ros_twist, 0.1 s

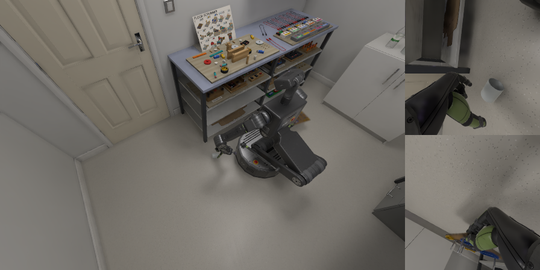R 44 -520 170, -18 -98 7, -2 -7 -100, 0, tips 16 36 125, 21 50 125, 4 51 126, -12 51 122, -27 49 109. L 254 385 129, 16 51 -85, -87 47 11, 58, tips 15 3 124, 15 -96 126, 6 -44 74, -10 -40 66, -21 -39 59. Base. Camera -383 917 1696, 49 -28 -83, -55 -84 -4

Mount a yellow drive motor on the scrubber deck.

right_twist: {linear: {x: 0.000, y: 0.000, z: 0.000}, angular: {x: 0.00, y: 0.00, z: 0.00}}
right_gripper: {position: 0.000}
right_thumb: {thumb_x: 0.000, thumb_y: 0.000, thumb_z: 0.000}
right_index: {index_x: 0.000, index_y: 0.000, index_z: 0.000}
right_middle: {middle_x: 0.000, middle_y: 0.000, middle_z: 0.000}
right_ring: {ring_x: 0.000, ring_y: 0.000, ring_z: 0.000}
right_little: {little_x: 0.000, little_y: 0.000, little_z: 0.000}
left_twist: {linear: {x: 0.000, y: 0.000, z: 0.000}, angular: {x: 0.00, y: 0.00, z: 0.00}}
left_gripper: {position: 0.058}
left_thumb: {thumb_x: 0.000, thumb_y: 0.000, thumb_z: 0.000}
left_index: {index_x: 0.000, index_y: 0.000, index_z: 0.000}
left_middle: {middle_x: 0.000, middle_y: 0.000, middle_z: 0.000}
left_ring: {ring_x: 0.000, ring_y: 0.000, ring_z: 0.000}
left_little: {little_x: 0.000, little_y: 0.000, little_z: 0.000}
cmd_vel: {linear: {x: 0.099, y: 0.001}, angular: {z: 0.00}}
